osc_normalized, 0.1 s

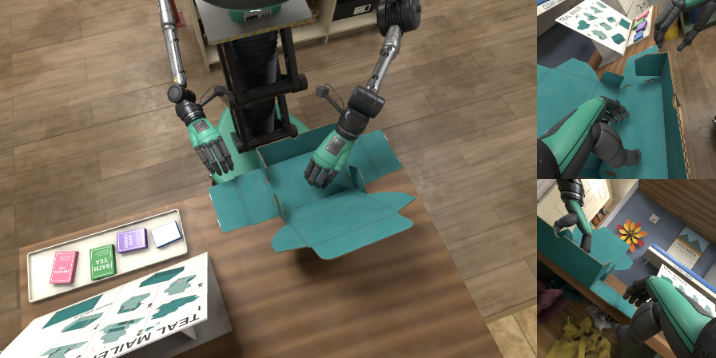R 332 -194 823, 69 15 -71, 69 15 70, 47, tips 15 16 124, 21 78 125, 4 77 125, -13 78 122, -27 80 110. L 424 43 829, 1 -2 -100, -55 84 -2, 62, tips 15 -8 124, 21 -85 126, 4 -86 126, -12 -86 122, -28 -88 109. Base. Camera 700 -198 1598, -35 12 -93, 32 95 1

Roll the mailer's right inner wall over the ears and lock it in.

[-0.004, 0.005, -0.025, 0.011, -0.009, 0.001, -0.04, 0.000, 0.000, 0.000, 0.000, 0.000, 0.000, 0.000, 0.000, 0.000, 0.000, 0.000, 0.000, 0.000, 0.000, 0.000, -0.002, 0.000, -0.003, 0.005, -0.005, 0.040, -0.29, 0.000, 0.000, 0.000, 0.000, 0.000, 0.000, 0.000, 0.000, 0.000, 0.000, 0.000, 0.000, 0.000, 0.000, 0.000, 0.000, 0.000, 0.000]
